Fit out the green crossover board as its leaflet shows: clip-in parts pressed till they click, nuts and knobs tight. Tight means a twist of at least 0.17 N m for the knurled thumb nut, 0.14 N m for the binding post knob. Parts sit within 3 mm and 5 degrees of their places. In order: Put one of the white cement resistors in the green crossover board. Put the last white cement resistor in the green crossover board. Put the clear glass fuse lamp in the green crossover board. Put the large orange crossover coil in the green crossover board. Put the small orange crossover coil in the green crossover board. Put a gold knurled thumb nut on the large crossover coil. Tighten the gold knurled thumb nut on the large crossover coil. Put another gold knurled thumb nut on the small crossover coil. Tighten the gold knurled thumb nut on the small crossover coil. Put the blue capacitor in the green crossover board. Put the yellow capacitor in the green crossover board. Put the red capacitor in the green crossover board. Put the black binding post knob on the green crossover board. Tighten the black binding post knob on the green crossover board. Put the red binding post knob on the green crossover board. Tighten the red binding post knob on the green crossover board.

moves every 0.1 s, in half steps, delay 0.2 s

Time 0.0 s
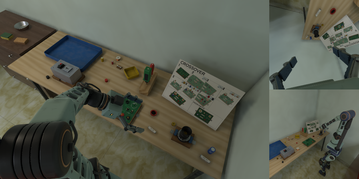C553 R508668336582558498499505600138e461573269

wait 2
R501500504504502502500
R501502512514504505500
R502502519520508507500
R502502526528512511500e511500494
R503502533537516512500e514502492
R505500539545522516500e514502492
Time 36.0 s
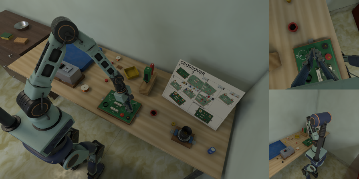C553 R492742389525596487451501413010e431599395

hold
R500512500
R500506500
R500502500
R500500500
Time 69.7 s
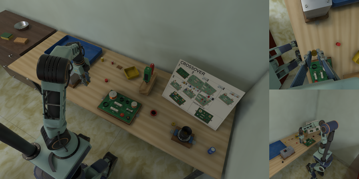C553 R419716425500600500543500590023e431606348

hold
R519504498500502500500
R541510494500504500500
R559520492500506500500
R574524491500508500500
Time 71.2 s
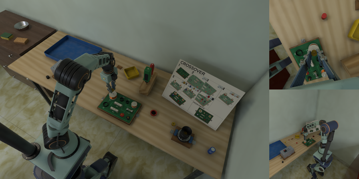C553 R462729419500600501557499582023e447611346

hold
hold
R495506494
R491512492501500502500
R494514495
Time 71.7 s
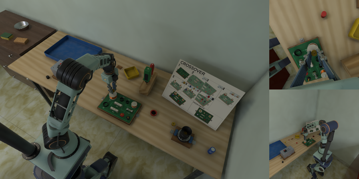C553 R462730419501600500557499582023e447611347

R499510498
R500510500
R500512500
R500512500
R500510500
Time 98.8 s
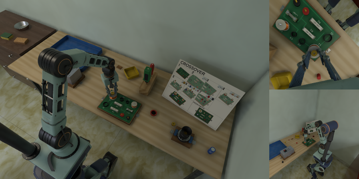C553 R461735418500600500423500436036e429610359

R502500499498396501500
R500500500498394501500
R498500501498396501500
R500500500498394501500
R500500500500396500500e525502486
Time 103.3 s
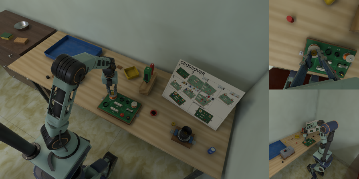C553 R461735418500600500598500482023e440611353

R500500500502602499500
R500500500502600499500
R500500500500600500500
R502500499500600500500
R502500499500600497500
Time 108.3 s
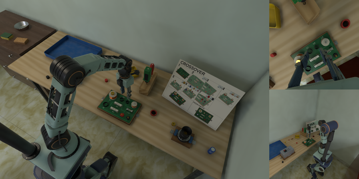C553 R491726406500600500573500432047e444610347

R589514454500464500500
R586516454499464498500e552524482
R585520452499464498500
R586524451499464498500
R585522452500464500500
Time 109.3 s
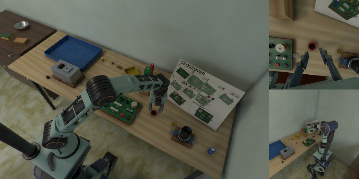C553 R536734382500600500600500492047e470625339

R585512452499464498500
R581514458499466498500
R566518464500474497500
R544524476500484497500
R523518487499492498500
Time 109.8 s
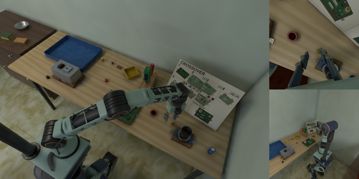C553 R561739369499600500596501527047e485643333

hold
R503500500
R500500500502500499500
hold
R500500500
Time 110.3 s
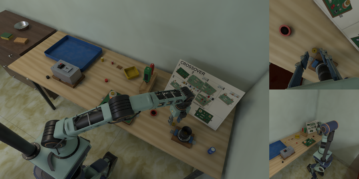C553 R564741367500600500595500531047e487646333

R500508503
R501524502
R502532499
R502530499
R502520499
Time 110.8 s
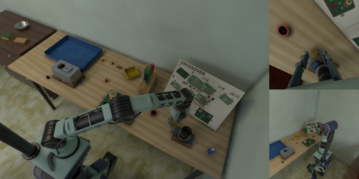C553 R564745368500600500595500531047e488648333

hold
hold
R500500500500500500460
R500500500500500500460
R500500500500500500460
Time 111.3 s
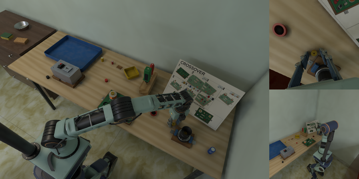C553 R565748367500600500595500531044e489649333

R500500500500500500467
hold
hold
R500498500
R500482500
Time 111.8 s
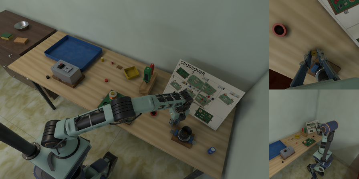C553 R565748367500600500595500531024e489649333

R500466500
R500454500
R500454500
R500470500
hold
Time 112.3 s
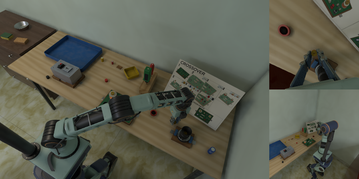C553 R565739367500600500595500531024e487646333

hold
hold
R479498509500498500500
R457494520500496500500e480464493
R438490530500492500500e470452493
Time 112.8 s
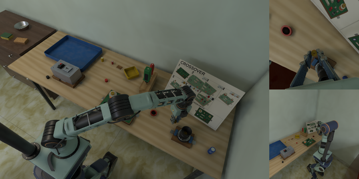C553 R563738368500600500595500531024e486644333

R423490537500490500500
R413492544501490502500
R411492546500490503500
R410492544500488503500
R411490546500488503500
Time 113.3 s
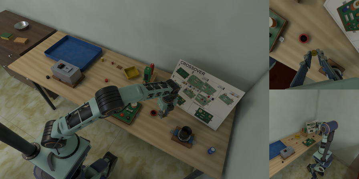C553 R541736378500600500592500539024e475629333

R411486546500490503500
R411482546501490502500
R413480544501490502500
R414480546500490503500
R417484544500490503500
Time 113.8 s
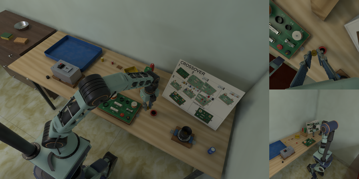C553 R517732390500600501587500549024e462618336

R428492538501490502500
R450506526501494502500
R469518516
R486514508
R497504502
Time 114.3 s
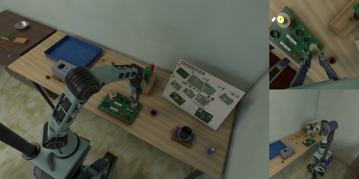C553 R500731399499600500584501554024e455614339

hold
hold
R501504502
R502510503500500497500
R502510503
R500510503e508504497
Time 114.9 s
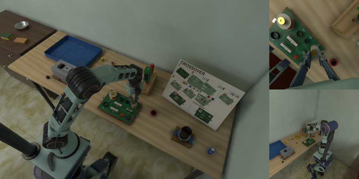C553 R499733399499600501584501554024e456615340

R500510500
R500512500
R500512500
R500510500
R500506500
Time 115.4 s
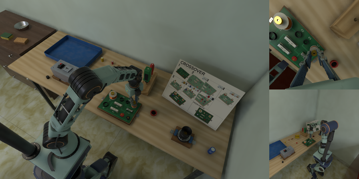C553 R499735400500600501584500554024e458616340

hold
hold
R500504500500542500500
R500504500499584498500
R500504500499598498500
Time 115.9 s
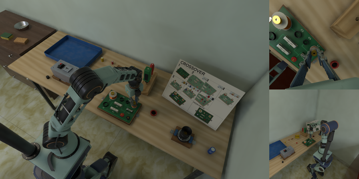C553 R499736400500600501590500543024e457616341

R500502500500600500500
R500502500502602499500
R500502500500602497500
R502502499500602500500
R502502499500598500500
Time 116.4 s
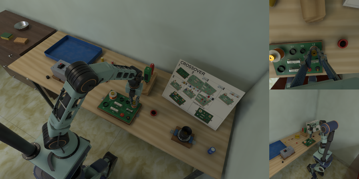C553 R499737400500600500587500451024e452614347

R502502499499602498500
R500502500499602498500
R502502499500600497500
R500500497500598497500e487498513
R500500497499600498500
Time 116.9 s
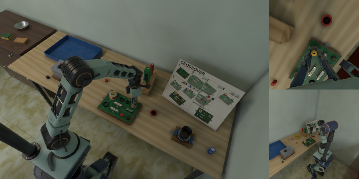C553 R500737400500600500510500401023e448614353

R500500497500600500500
R499500498500600500500
R499500498499600498500
R499500498499598498500
R499500498502598499500
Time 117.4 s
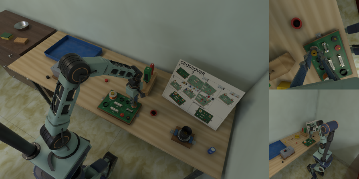C553 R500737400500600500424500435023e444614357

R499500498502598499500
R499500498499600498500
R499498498499600498500
R499498498499600498500
R499498498499600498500e487504515
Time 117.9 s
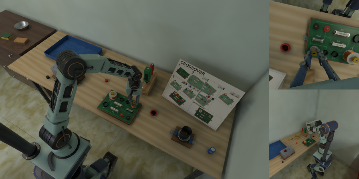C553 R500737400500600500403500524023e439615363

R499498498499592498500
R499498498500558500500
R499498498500520500500
hold
hold
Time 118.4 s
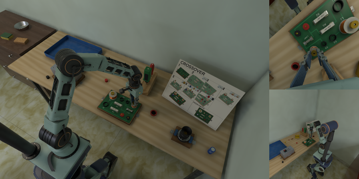C553 R500737400500600500437500577023e437616366

R499498498499500498513
hold
R498498501500498500500
hold
R500500500500474500500
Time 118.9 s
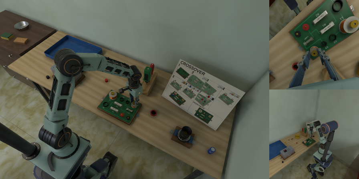C553 R499737399500600500437500578037e436616366

R500502500498432501500
R500500500498406501500
R500500500501396502500
R500500500501396502500
R502500499498396501500
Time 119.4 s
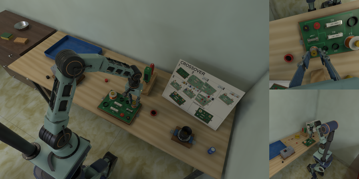C553 R499737399500600500403500525037e439615362

R500500500498396501500
R500500500501396502500
R500500500501396502500
R500500500498396501500
R500500500498396501500
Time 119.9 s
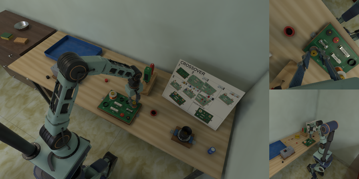C553 R499737399500600500427500432037e443614357

R500500500501396502500
R500500500501396502500e520500474
R500500500498396501500
R501500502498398501500
R501500502500396500500
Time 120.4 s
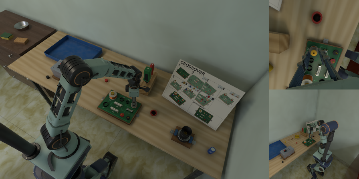C553 R499737399500600500518500402037e448614352

R502500499501394502500
R499500498500394503500
R500502500498396501500
R500502500500396500500
R500500500500396500500
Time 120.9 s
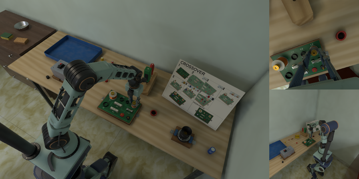C553 R499737400500600500593500462037e453615347

R500500500498396501500e522506476
R500500500498394501500
R502500499498398501500
R500500500498396501500
R500500500501396502500
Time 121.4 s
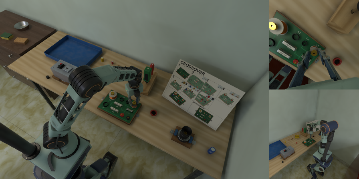C553 R499737399500600500581500558037e458616341

R500500500501396502500
R500500500500396500500
R501500502500418500500e521512479
R500502500498460501500
hold
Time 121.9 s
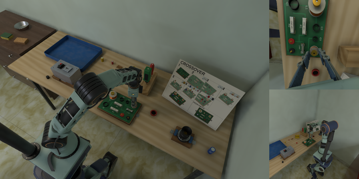C553 R499736400500600500502500600037e464619335

R498500501
R500500500500502500464
hold
R500500500
hold
